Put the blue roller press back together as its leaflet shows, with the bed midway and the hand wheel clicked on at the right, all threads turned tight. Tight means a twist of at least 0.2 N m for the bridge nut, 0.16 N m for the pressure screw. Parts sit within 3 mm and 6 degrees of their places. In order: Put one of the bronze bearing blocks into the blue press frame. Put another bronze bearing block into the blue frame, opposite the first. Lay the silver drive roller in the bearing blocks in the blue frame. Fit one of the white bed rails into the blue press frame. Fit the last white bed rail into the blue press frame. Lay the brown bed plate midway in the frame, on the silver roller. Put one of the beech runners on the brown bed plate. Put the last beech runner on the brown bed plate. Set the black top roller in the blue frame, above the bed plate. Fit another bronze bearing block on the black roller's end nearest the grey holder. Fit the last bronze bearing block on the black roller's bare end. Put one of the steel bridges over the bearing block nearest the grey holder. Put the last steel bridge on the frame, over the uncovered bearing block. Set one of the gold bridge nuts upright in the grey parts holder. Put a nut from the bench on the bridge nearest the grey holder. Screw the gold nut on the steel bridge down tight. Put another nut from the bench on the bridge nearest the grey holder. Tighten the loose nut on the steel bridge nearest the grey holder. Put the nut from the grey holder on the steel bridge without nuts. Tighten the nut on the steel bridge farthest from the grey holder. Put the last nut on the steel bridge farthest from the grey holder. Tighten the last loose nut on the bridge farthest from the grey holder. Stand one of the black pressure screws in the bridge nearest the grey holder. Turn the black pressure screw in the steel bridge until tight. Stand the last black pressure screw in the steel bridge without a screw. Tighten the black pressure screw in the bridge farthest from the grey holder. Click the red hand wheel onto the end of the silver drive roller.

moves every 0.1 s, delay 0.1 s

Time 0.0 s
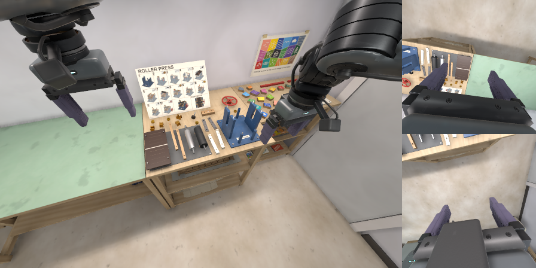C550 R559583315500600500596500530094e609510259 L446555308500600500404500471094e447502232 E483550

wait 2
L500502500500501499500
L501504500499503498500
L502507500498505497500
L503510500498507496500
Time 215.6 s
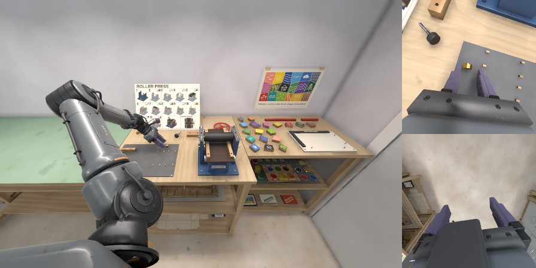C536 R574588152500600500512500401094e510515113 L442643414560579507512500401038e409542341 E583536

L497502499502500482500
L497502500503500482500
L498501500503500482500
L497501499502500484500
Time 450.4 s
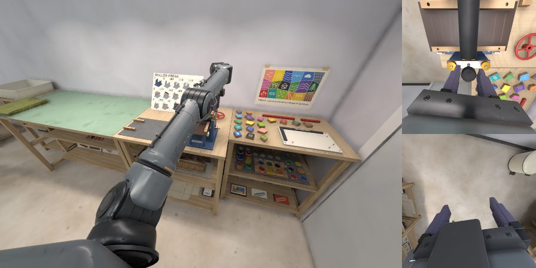C536 R574588152500600500512500401094e510515113 L522594440500600501533499594039e497549357 E583536

L500500500500451500500e499499500
L500501500500470500500
L500501500500493500500
L500502500500521500500
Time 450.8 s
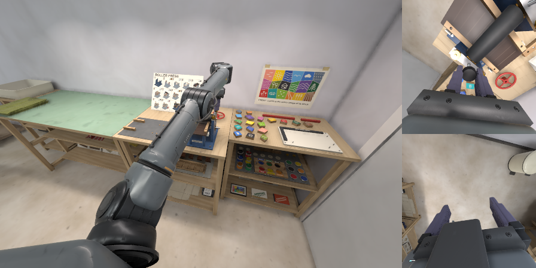C536 R574588152500600500512500401094e510515113 L522594439500600501467499595030e497548356 E583536

L500502500500544500500
L500502500500554500490
L500502500500556500500
L500501501500556501500
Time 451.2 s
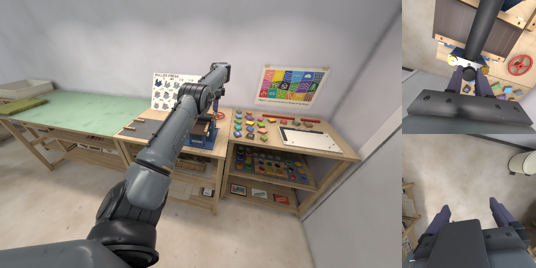C536 R574588152500600500512500401094e510515113 L522594439500600501520499598030e494543355 E583536

L500501501500555501500
L500501501500555500500
L500501501500556500500
L500501501500556500500
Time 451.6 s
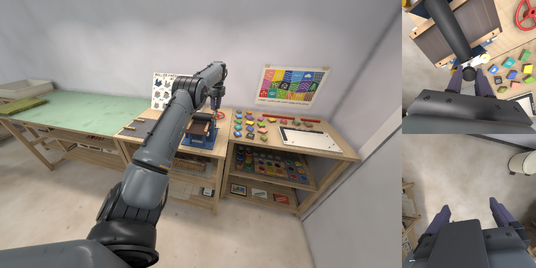C536 R574588152500600500512500401094e510515113 L522594439500600500586500551030e491538354 E583536

L500501502500556501500
L501501502501555501500
L501501502501555500500
L501501502501556500500
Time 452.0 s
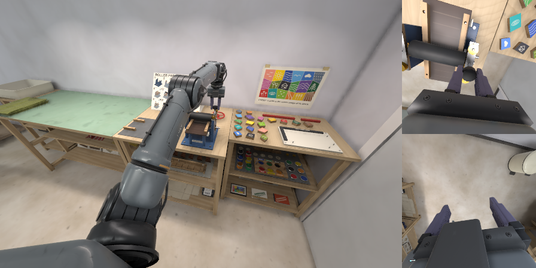C536 R574588152500600500512500401094e510515113 L521594439500600500595500470030e488538355 E583536

L501501502501556500500
L502501501501556500500
L502501501501556500500
L502501501501556500500
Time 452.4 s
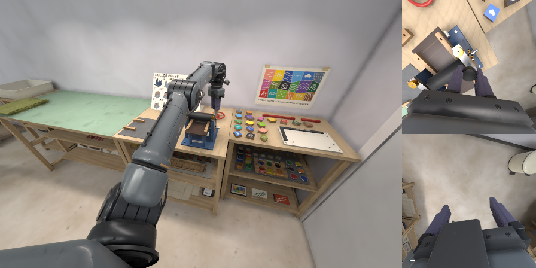C536 R574588152500600500512500401094e510515113 L521594439500600500542500409030e486543358 E583536

L502501501501556500500
L502501501501556500500
L502500500500556500500
L502500500500556500500
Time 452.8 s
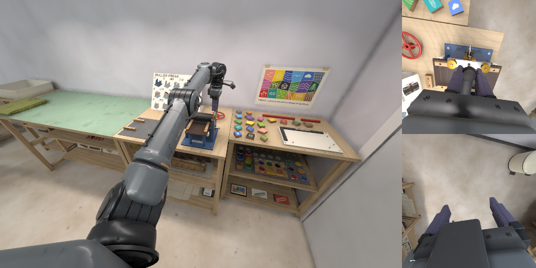C536 R574588152500600500512500401094e510515113 L521594439499600500460500408030e485551362 E583536

L502500500500556499500e500502501
L502500500500556499500
L502500499500555500500e500497499
L501500499500555500500
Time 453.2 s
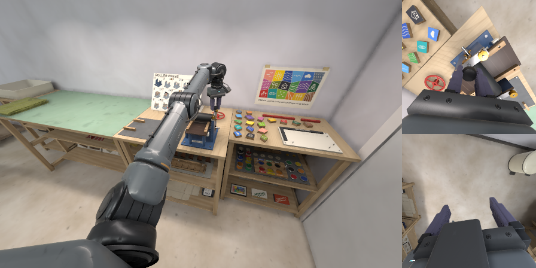C536 R574588152500600500512500401094e510515113 L521595440500600500405500468030e485554363 E583536

L501500499500556500510e500502501
L501500499500556500500e500500500
L501500499499552500500
L500500499500532501500
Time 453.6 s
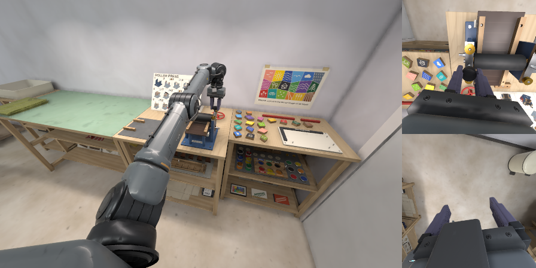C536 R574588152500600500512500401094e510515113 L521595440500600501413500549030e485554363 E583536

L500500499500511500500
hold
hold
hold
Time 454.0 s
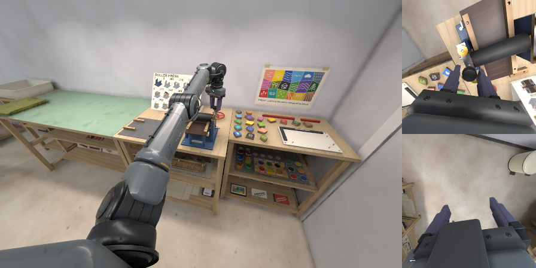C536 R574588152500600500512500401094e510515113 L521595439500600500430500572040e485555363 E583536

hold
L500500500500477500500
L500500500500454500500
L500499500500446500500
L500500500500446500500
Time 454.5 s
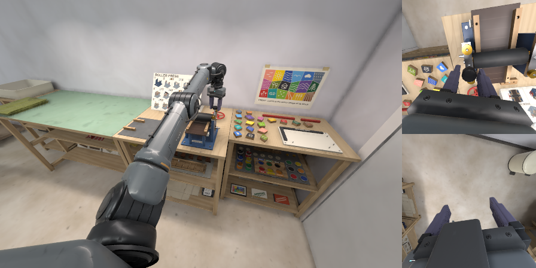C536 R574588152500600500512500401094e510515113 L521595439500600500410500544040e485553362 E583536

L500500500500446500500e502482493
L500500500500445500500
L500499501500446500500
L500500501500446500500
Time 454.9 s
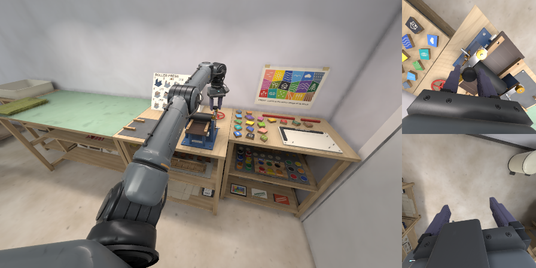C536 R574588152500600500512500401094e510515113 L521595439500600500407500463040e486546360 E583536

L500500500501446500500
L500500500501446500500
L500500500500446500500
L500500500500446500500
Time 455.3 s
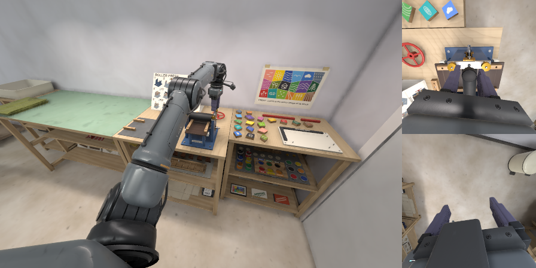C536 R574588152500600500512500401094e510515113 L521595439500600500466500406040e488540356 E583536

L501499500501446500500
L501499500501446500500
L500500500500446500500
L500501500500446500500
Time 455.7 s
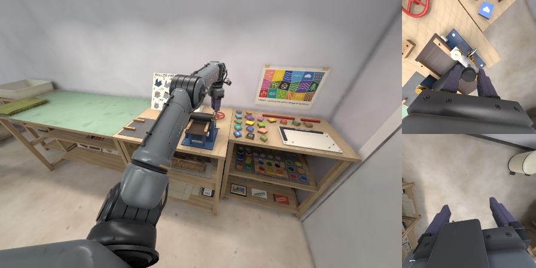C536 R574588152500600500512500401094e510515113 L522594439500600500547500412040e490538354 E583536

L500500500500446500500
L500500500500446500500
L500501500500446500500
L500500500500446500500e511518504
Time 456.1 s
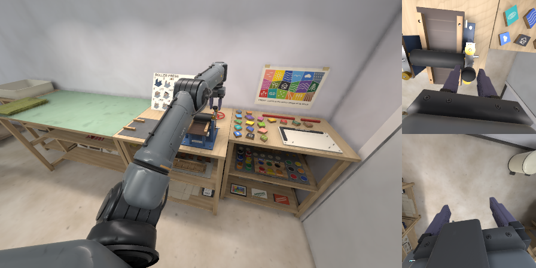C536 R574588152500600500512500401094e510515113 L521594440500600500597500476040e493541355 E583536

L500500500500447500500
L500500500500447500500
L500500500500446500500e503508502
L500501500499446500500e500501500
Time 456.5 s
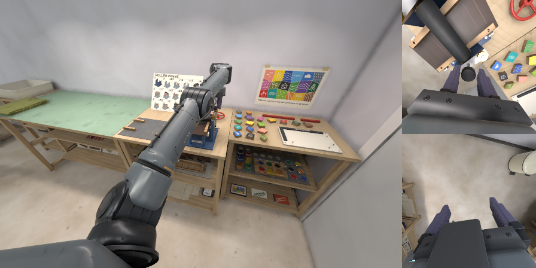C536 R574588152500600500512500401094e510515113 L521595440500600501583499555040e497549357 E583536

L500500500500446500500e500499500
L500500500500446500482e501501500
L500500500500446500500e500501500
L499501500500449500500e499500501
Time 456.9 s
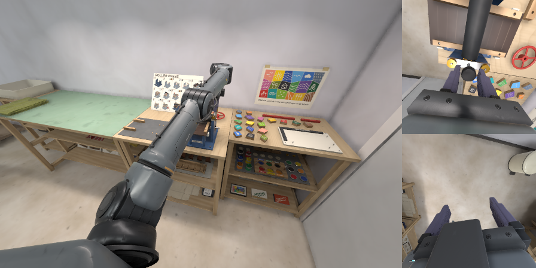C536 R574588152500600500512500401094e510515113 L522595439500600501515499599040e497549357 E583536

L500501500500469500500
L501501500500493500500
L500501500500522500500
L500501500500545500500
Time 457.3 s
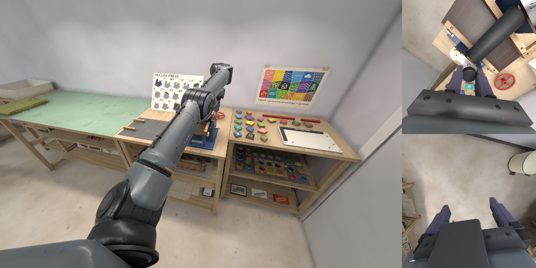C536 R574588152500600500512500401094e510515113 L521595439500600501468499595030e497549357 E583536

L500501500500554500500
L500501500500555500500
L500501500500554500500
L500501501500554500500
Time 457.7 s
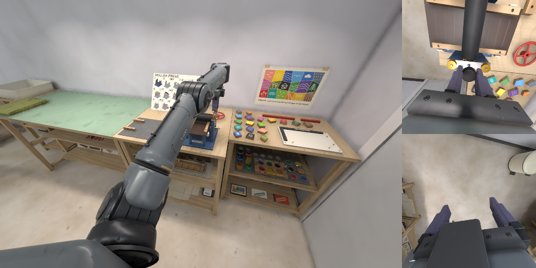C536 R574588152500600500512500401094e510515113 L521595439500600501551499586030e492540355 E583536

L500501501500555501500
L500501501500555501500
L500501501500554500500
L501501501500554500500
